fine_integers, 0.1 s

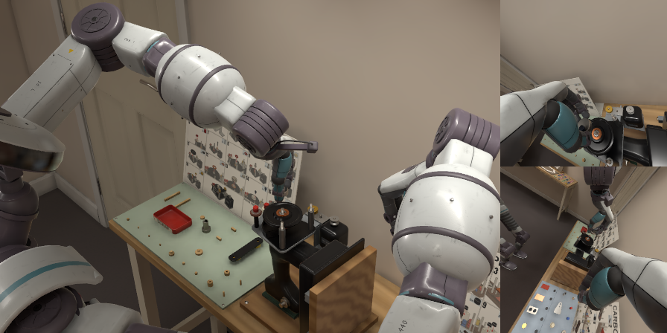R 675 -411 1179, -2 -16 -99, 11 98 -17, 0, tips 21 49 153, 25 66 155, 9 55 85. L 670 -83 1126, 0 1 -100, -77 -63 -1, 26, tips 21 -34 153, 34 -81 154, 9 -81 154. Base. Camera -111 -908 1948, 53 63 -56, 75 -67 -4
67498,-41137,117876,-1795,-31129,2606,0,2099,4925,15269,2509,6606,15480,866,5457,8504,66951,-8266,112586,-28315,13426,45,2623,2135,-3426,15273,3419,-8077,15417,880,-8103,15432,0,0,0

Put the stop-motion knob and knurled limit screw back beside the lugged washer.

67526,-41062,117890,-1796,-31131,2606,0,2111,5126,15166,2547,6341,15397,867,5432,8550,67018,-8675,110786,-28418,13222,20,1124,2336,-4727,14972,3219,-7377,15217,855,-7415,15206,-11,15,1
